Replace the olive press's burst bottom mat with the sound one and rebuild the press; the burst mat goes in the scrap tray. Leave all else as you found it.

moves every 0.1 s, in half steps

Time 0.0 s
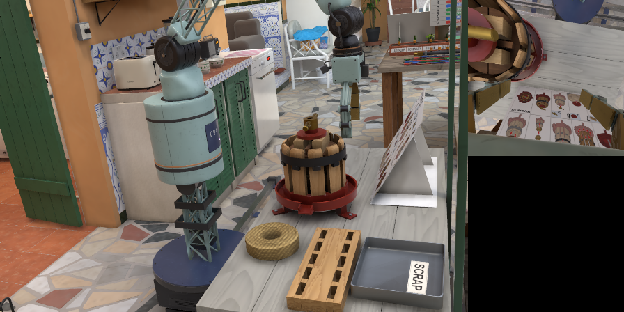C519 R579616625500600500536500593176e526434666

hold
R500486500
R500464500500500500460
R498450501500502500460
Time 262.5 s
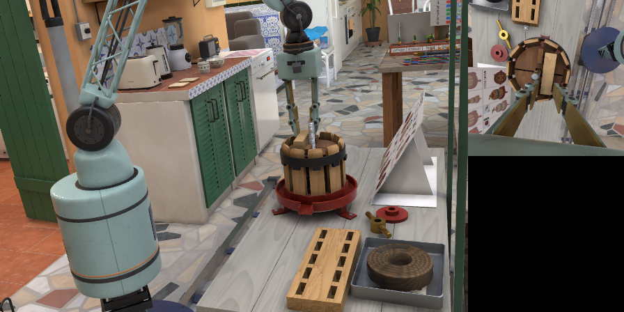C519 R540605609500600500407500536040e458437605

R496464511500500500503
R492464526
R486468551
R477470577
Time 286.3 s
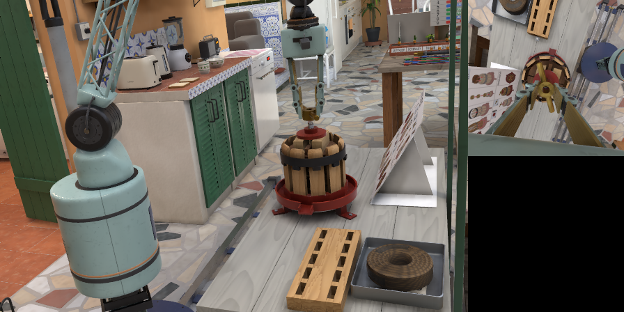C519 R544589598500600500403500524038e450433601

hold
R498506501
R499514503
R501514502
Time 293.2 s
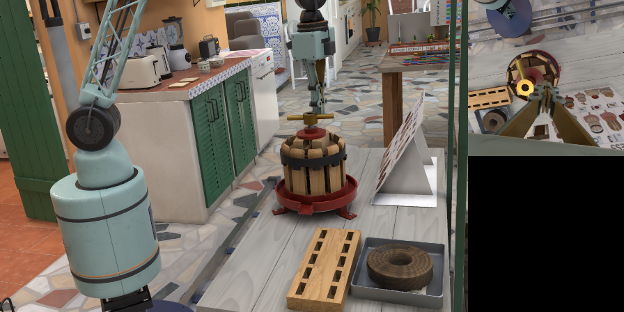C519 R552593608500600500563500578000e458437605

R521500470
R521500464
R513500463
R506500462
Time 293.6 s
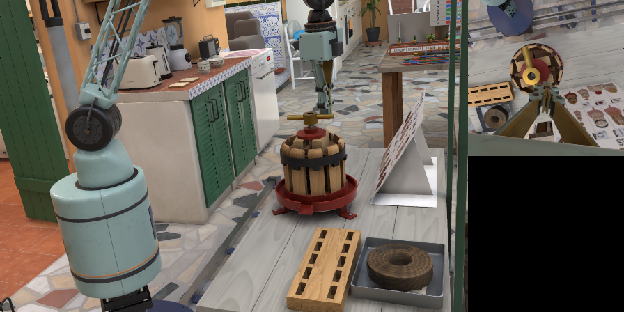C519 R556593600500600500563500578000e461438602

R497500455
R480502443
R458500438
R439500451
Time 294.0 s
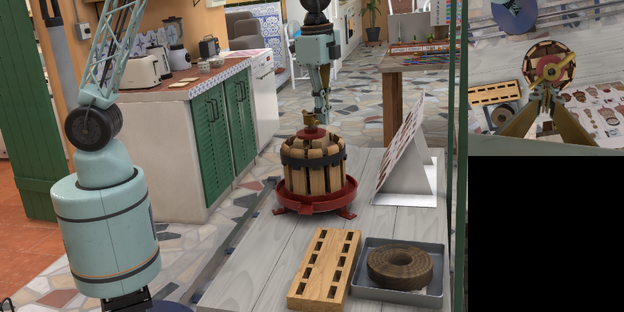C519 R550593588500600501563499578000e458437596

R428500474
R424500503
R427500528
R442500551
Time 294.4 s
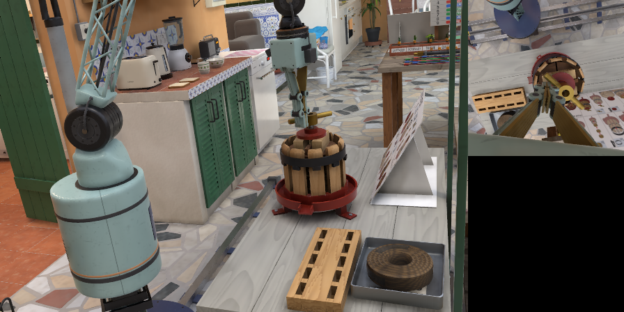C519 R534593590502600500563499578000e446431596

R465500567
R490502578
R513502575
R540502565
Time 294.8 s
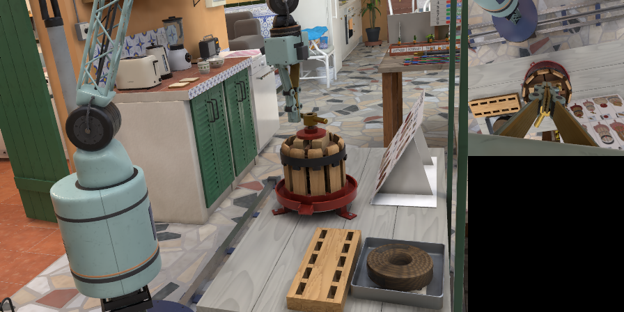C519 R534593606501600498563501578000e444430603

R561502549
R575502524
R577502499
R571502471
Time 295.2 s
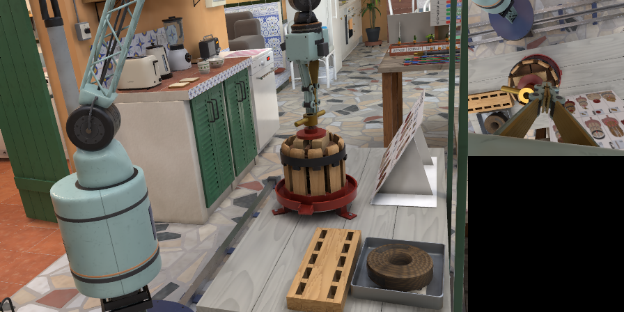C519 R549594610499600499563502578000e455436606

R559502448
R538502431
R511502424
R484500424
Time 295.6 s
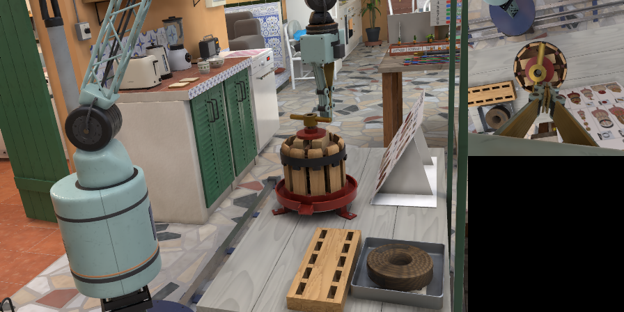C519 R555594595499600501563500578000e462439599

R460500435
R440500453
R429500476
R423500501
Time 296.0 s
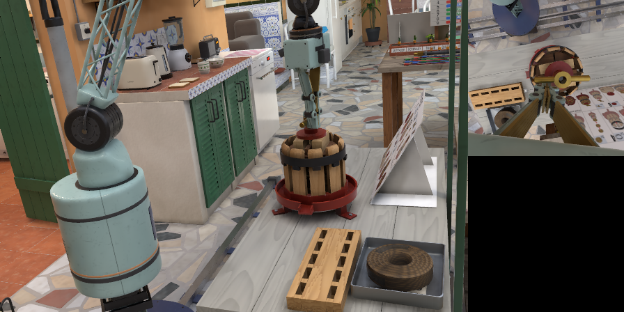C519 R542594586501600501563499578000e453434595

R427500528
R442500551
R464500565
R489500576
